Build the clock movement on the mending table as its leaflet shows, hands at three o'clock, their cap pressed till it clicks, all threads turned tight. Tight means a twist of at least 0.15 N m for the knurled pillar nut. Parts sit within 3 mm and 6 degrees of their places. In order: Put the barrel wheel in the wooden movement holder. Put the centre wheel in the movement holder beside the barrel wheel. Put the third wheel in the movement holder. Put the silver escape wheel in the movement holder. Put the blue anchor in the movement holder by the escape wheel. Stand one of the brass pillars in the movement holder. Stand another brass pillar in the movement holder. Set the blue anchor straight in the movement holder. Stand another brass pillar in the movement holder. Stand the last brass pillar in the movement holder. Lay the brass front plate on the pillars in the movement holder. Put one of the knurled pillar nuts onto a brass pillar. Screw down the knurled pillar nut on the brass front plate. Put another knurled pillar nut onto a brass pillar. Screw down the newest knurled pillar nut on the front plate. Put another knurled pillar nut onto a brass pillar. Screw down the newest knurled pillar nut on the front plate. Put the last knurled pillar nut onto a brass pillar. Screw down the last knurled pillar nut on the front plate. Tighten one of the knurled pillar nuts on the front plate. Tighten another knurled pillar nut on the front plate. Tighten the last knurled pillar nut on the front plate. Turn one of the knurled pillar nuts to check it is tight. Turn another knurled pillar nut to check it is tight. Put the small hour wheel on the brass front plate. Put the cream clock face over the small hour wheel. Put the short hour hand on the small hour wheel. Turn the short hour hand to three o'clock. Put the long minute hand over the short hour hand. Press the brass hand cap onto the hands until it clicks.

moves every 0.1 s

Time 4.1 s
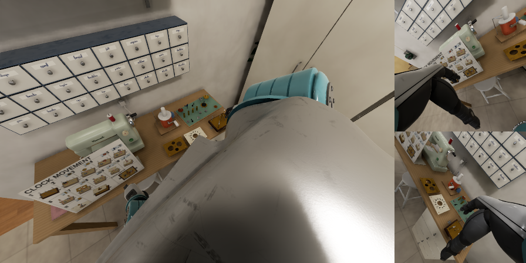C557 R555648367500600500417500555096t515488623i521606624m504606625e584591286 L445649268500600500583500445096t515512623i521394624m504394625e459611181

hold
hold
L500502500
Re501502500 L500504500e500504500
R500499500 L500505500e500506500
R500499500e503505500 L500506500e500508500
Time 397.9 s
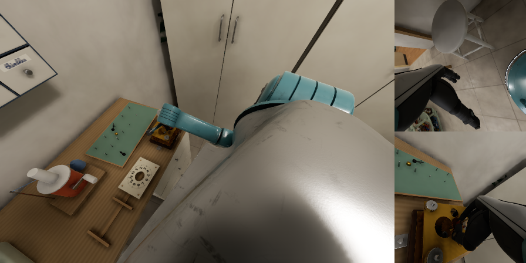C557 R461633346498600505457495590001t517535606i518557608m506545563e541607306 L450688172558577473581449529096t515512623i521394624m504394625e462596134

Rt500499500i500501500
Rt500498500i500502500
Rt500498500i500503500
Rt500497500i500503499
Rt500494501i499506500m500499504
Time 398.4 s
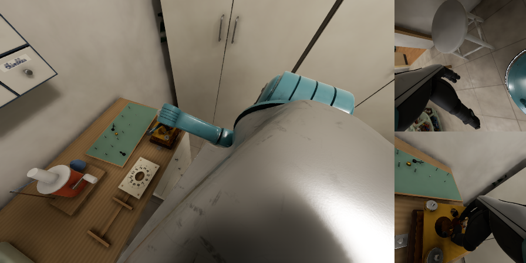C557 R461633346498600505457495590006t518532606i518560608m506545563e541607306 L450688172558577473581449529096t515512623i521394624m504394625e462596134

Rt500497500m500498507
Rm500498508
Rm500500506
R500493499m500501505
R500481498
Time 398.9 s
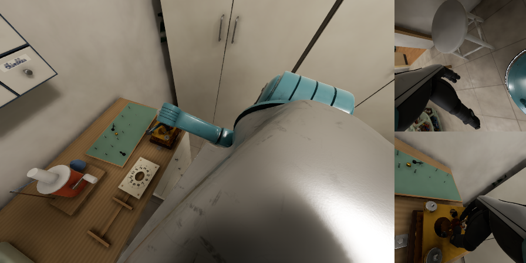C557 R461631346498600505456495590010t518529606i517565608m506543573e541607306 L450688172558577473581449529096t515512623i521394624m504394625e462596134

R498476490500497500500
R494482477499492500500
R491493463499488499500e500502496
R489502453499485499500e502503492
R488506447499483499500e502504488
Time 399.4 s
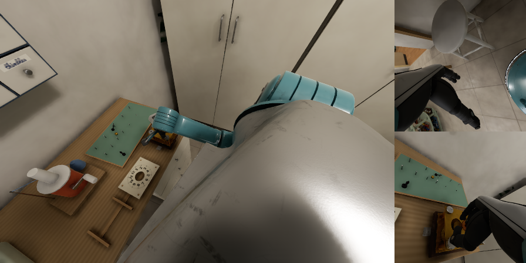C557 R457626329498600504440496580010t518529606i517565608m506543574e540607305 L451688172558577473581449529096t515512623i521394624m504394625e462596134

R487507446498482499500e499505487
R486508446498482499500e497504487
R486508446498483499500e496504487
R487507445499483500500e494504487
R487508446499483500500
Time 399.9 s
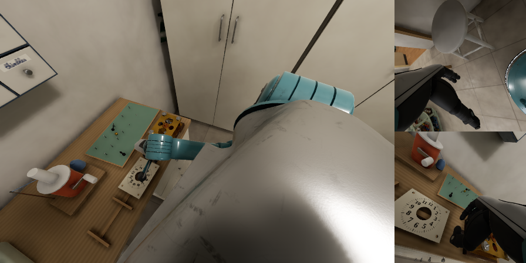C557 R451629302499600502420498560010t518529606i517565608m506543574e538609298 L450688172558577473581449529096t515512623i521394624m504394625e462596134

R488510450498484499500
R489514457498486499500
R492518469499490500500
R496520484499494500500
R499516495
